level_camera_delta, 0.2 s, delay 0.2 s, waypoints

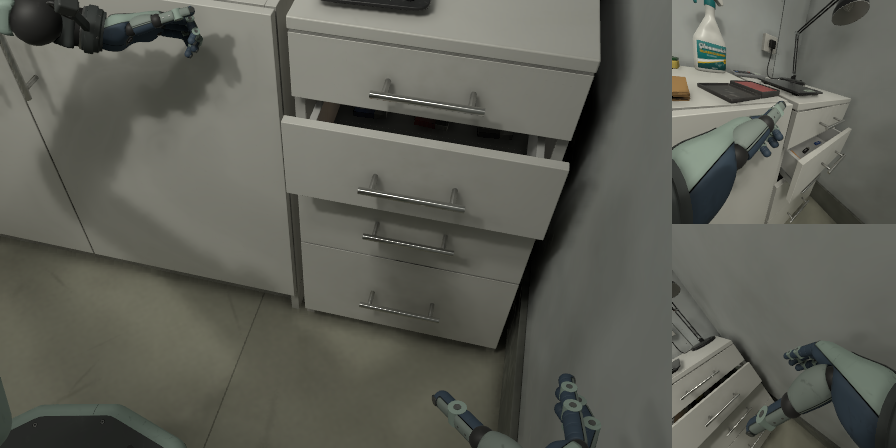R 131 470 230, -16 33 93, 99 7 14, 81, tips 13 -10 103, 18 89 104, 3 90 105, -11 90 102. L -215 561 787, 75 46 -47, -56 8 -82, 0, tips 54 -80 67, 19 -68 88, 4 -71 93, -11 -66 89. Camera 805, 0 76 65, 100 0 0

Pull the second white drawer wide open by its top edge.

R500500500 L530510480526485509500i500500500m500500500r500500500
